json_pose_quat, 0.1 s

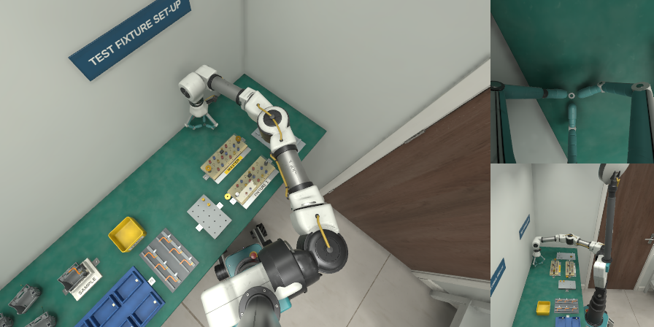R 747 -78 -17, 0 0 -100, -91 41 0, 21, tips 0 -17 168, 15 8 167, -15 8 167. Base. Camera 153 -28 939, 32 -15 -93, -42 -91 0
{"arm": {"position": [0.747, -0.078, -0.017], "rotation": [0.001, 0.543, -0.839, -0.002], "gripper": 0.021, "thumb": [0.000, -0.017, 0.168], "index": [0.015, 0.008, 0.167], "middle": [-0.015, 0.008, 0.167]}, "base": [0.000, 0.000, 0.000]}

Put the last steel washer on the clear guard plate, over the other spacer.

{"arm": {"position": [0.747, -0.078, -0.022], "rotation": [-0.001, 0.540, -0.842, 0.001], "thumb": [0.000, -0.016, 0.167], "index": [0.015, 0.008, 0.168], "middle": [-0.015, 0.008, 0.168]}}
